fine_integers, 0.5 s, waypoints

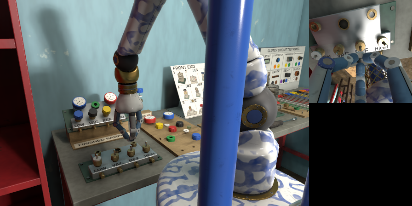R 360 194 94, 1 -2 -100, -49 -87 1, 10, tips 0 -13 145, 12 6 146, -11 6 145. Base. Camera -306 328 407, 91 -30 -29, -31 -95 -1
36026,19438,9390,30251,-7946,151,1022,0,-1320,14530,1167,635,14553,-1125,618,14510,0,0,0

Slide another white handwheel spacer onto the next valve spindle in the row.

35410,25039,9261,30322,-7948,109,0,0,-742,14234,283,147,14085,-236,200,14011,17,1,0
